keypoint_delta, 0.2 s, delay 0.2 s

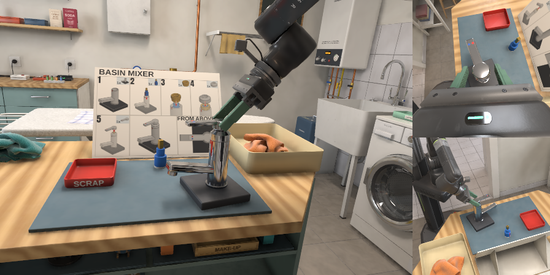R 45 144 610, -64 76 -10, -15 0 99, 61. Camera 330, 2 29 96, 100 -6 0

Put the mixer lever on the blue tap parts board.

R500500500495500532505500468
